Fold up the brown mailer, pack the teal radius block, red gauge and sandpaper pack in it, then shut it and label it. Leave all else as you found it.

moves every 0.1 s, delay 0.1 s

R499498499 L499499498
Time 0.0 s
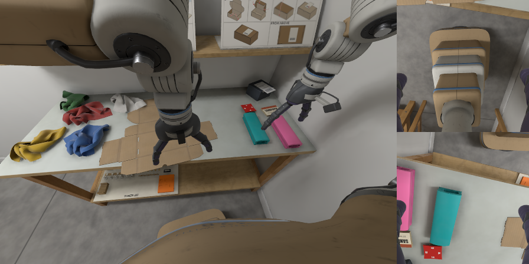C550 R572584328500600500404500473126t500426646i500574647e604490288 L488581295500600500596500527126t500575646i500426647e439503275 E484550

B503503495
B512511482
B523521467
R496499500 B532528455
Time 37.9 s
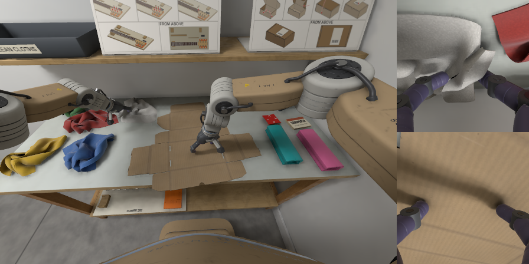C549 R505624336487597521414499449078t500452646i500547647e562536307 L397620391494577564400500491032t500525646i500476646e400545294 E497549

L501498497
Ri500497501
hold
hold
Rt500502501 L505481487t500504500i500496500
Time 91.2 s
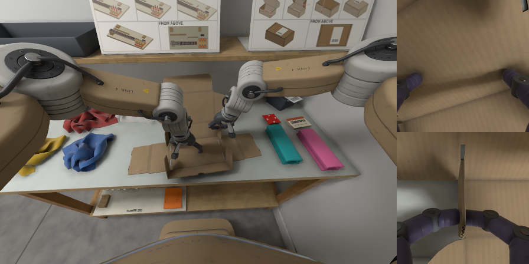C549 R522614353487592537402493482000t500491630i500505630e575528306 L487624332507597524404501528092t500554645i500445646e438530299 E497549

R503510480 L498507497i500509501
R502508488 L498500497i500508502
L499487496500501500500t500488501i500515502
L500467493503507500500t500482500i500526500
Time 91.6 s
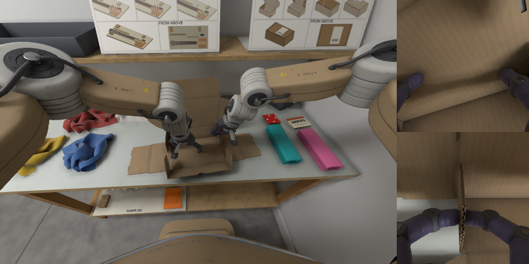C549 R523616347487592536402493482000t500491630i500505630e578528306 L486624332507597523404500528084t500550646i500449646e437529299 E497549

L498451490506513501500t500476497i500535495
L491449487508516501500t500509500i500497498
L481456484508516501500t500507496i500496486
L466470480507516502500t500503491e457472488
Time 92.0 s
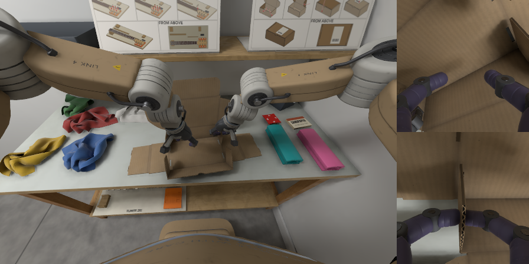C549 R523616346487592536402493482000t500491630i500505630e578528306 L485605328512594531411496545052t500539646i500470645e431518297 E497549

L455484478507516502500t500492486i500496493
L450493478507516501500t500497494i500499496
L456498481507516500500t500500497i500500498
L476501490t500501500
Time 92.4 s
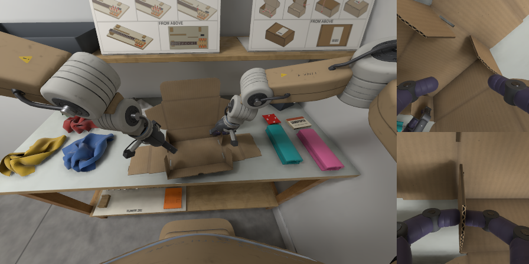C549 R523617346487592536402493482000t500491630i500505630e578529306 L467599320518591538423489563052t500535634i500467633e410510291 E497549

L493501496501503500500t500498497
Ri500482488 Lt500495500i500507498
Lt500500501i500499500
R500499499500500500500 L500499499500500500500t500500499i500498501
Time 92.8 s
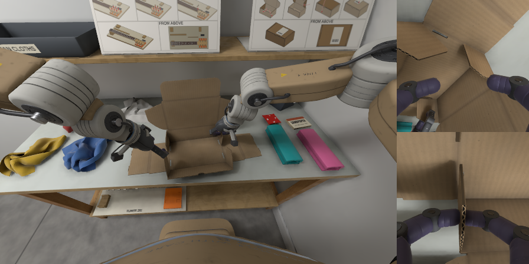C549 R523617346487592536402493482000t500491630i500505630e578529306 L463600319521590539427488567046t500533633i500470631e402511289 E497549

Li500497501
hold
Lt500500499
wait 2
R501501498 L497502498502505497500
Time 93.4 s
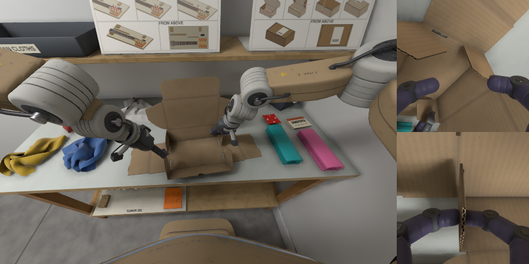C549 R523616347487592536402493482000t500491630i500505630e578528306 L463600319521590539427488567050t500533631i500467632e402511289 E497549

R501503498 L492507498503511494500
R500504497 L488510498504515492500
R501505498499500500500 L487511499505515491500
R501505498 L488512499505516491500
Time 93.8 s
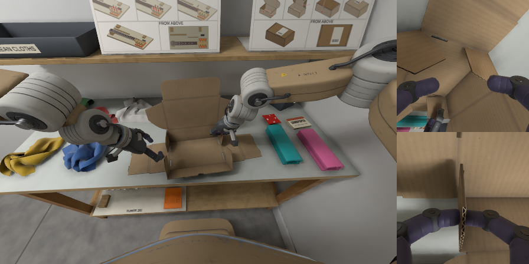C549 R523616346487592537402493482000t500491629i500505630e578529306 L460603319534586538438490577050t500534631i500467632e390518285 E497549

L489514501505517491500
L490515502505516491500
L490516502506516490500
L490516502506517490500
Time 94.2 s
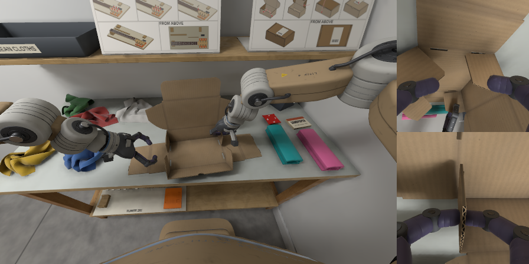C549 R523617346487592536402493482000t500491629i500505630e579529306 L456609319553578534456491589050t500534631i500467632e374532275 E497549

L489516502506517490500
L490516502506516490500
L490515502506516491500
L493510501504511494500
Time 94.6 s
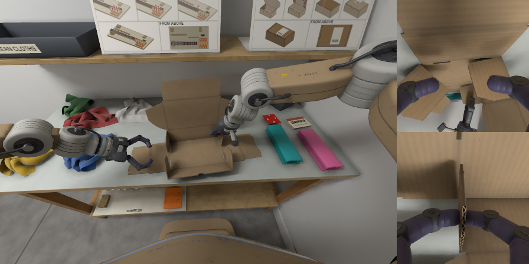C549 R523617347487592536402493482000t500491629i500505630e579529306 L452616320570567525476488596050t500534631i500467632e368542267 E497549

L498504500502505497500
hold
hold
hold
hold
